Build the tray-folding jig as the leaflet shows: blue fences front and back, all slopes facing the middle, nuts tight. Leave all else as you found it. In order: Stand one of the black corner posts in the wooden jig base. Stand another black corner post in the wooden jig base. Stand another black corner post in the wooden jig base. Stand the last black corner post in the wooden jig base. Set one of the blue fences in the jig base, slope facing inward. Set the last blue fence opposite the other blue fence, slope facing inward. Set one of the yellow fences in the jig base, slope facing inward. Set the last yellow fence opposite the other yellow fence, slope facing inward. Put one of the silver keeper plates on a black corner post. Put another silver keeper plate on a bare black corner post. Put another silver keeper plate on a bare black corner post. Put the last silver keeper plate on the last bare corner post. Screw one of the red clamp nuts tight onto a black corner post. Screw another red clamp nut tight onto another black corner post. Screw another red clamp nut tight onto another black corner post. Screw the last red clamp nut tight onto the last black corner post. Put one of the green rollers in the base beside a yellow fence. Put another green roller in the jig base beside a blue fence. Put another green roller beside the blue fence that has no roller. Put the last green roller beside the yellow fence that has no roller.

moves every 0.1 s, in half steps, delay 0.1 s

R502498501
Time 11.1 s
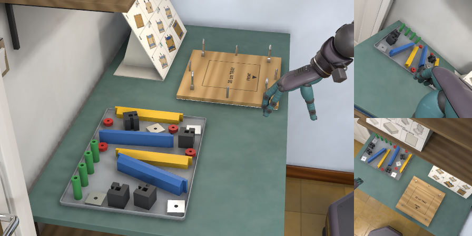C535 R571683516500600500402500518096t515488623i521606624m504606625r487607622l472604602e672595548

R495500509500492500500
R481506517500476500500
R472510526500464500500
R466512531500458500500
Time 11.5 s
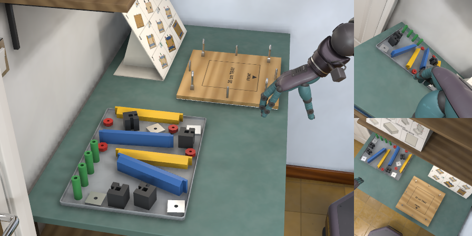C535 R569684517500600500401500511096t515488623i521606624m504606625r487607622l472604602e671594550

R464512532500456500500
R464510530497456501500
R464512530497456501500
R464512532499456502500
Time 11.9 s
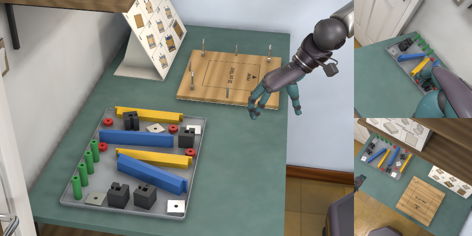C535 R563686522501600500401501485096t515488623i521606624m504606625r487607622l472604602e662592560

R462510531499454502500
R462510531500454500500
R470506526497464501500
hold
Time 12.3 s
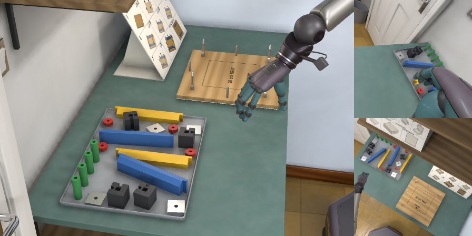C535 R556689527500600501408501460096t515488623i521606624m504606625r487607622l472604602e651593573

hold
R504498501500498500500
hold
hold
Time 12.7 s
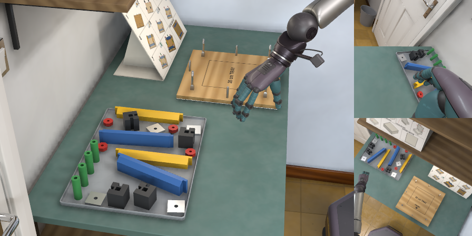C535 R555689528500600500411500454096t515488623i521606624m504606625r487607622l472604602e647594579

hold
R501498503r500498500
Ri501500500m501500500r500475500l501490505
Ri502500500m502500500r501445484l504460505
Rr502440459l507438484
Ri502500500r502461446l506447457
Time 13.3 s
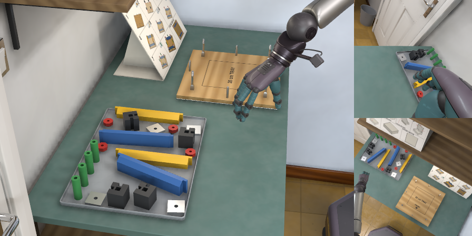C535 R555689528500600500411500455096t515488623i522605624m504606625r487592622l472599605e647594579

Rr501486461l503474456
Rl500497472
Rr501500495l500500492
Rl501500498
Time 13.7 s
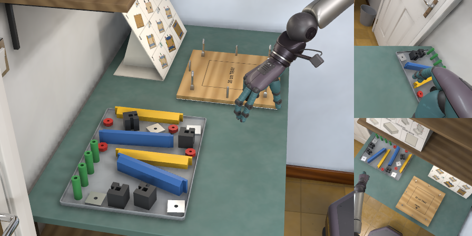C535 R555689528500600500411500455096t515488623i524605624m506606625r489540568l478538564e647594579

Rl501500498 B505505500
B512513500
B520523500
B526531500
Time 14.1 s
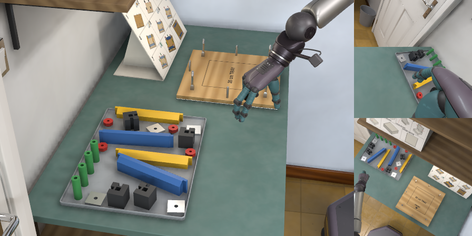C535 R552688527500600500411500455096t515488623i524605624m506606625r490540566l479539561e644594577

B533537500
B537542500
B541546500
B543548500
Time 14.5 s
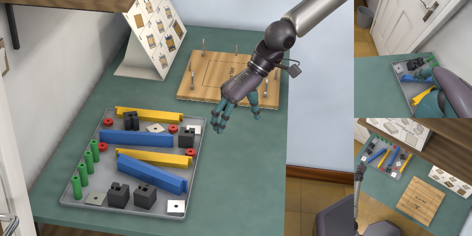C535 R536689513500600500411500455096t515488623i524605624m506606625r490540566l479539560e628594564

B543549500
B542548500
B540545500
B536541501
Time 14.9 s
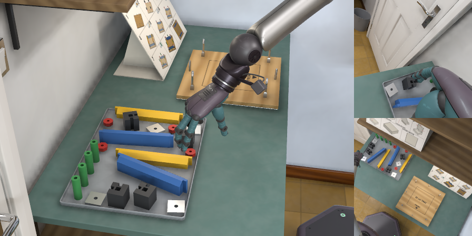C535 R513689496500600500411500455096t515488623i524605624m506606625r490540566l479539560e606594547

B531535500
B525529500
B519521500
B511512500
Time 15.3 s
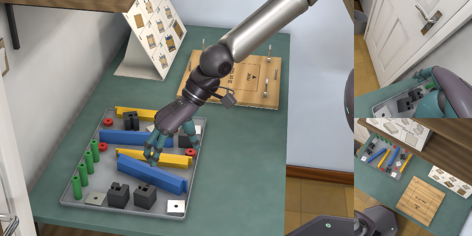C535 R497689483500600500411500455096t515488623i524605624m506606625r490540566l479539560e589594534

hold
hold
hold
hold
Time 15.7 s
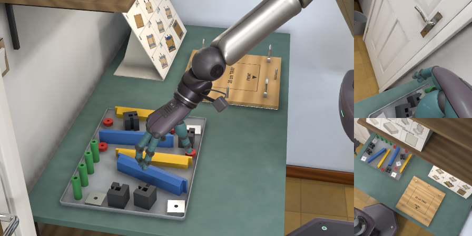C535 R494689481500600500411500455096t515488623i524605624m506606625r490540566l479539560e586594532

hold
hold
hold
R492516510500488500500t500502501i500497501m500498500
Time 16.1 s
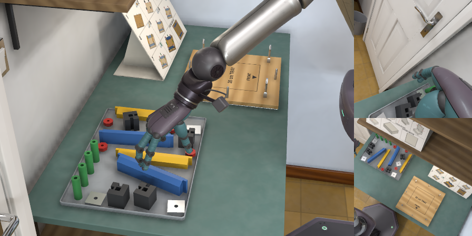C535 R494689480500600500411500455096t515488623i524605624m506606625r490540566l479539560e586594532

R483534518500476500500t500512501i500485501m500488500
R472552526500466500500t500511501
R466556531500462500500t500514501i500489500m500488500
R466558531497460501500t500512500i500490500m500488500
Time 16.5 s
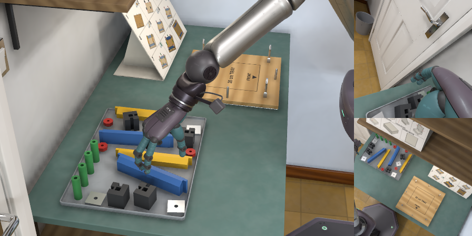C535 R491694482500600501416501445082t515497624i524592626m506597625r490540566l479539560e580598537

R465558532497460501500t500512500i500496500m500488500
R465560532497460501500t500505500i500496500m500495500
R465560532499458502500t500499500i500501500
R465562532500458500500t500507500i500496500m500497500r500500499l500501499
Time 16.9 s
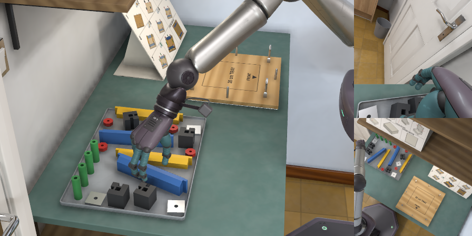C535 R485704487500600500431500427060t515510625i524585626m506584625r490540566l479539560e568610550

R467562533500460500500t500502500i500497500m500497500r499500500
R471560528498466499500t500511499i499495499m500494499r500500499l500500499
R479556524497472501500t500499500i500499500m501500500r500500501
R488538515499482502500
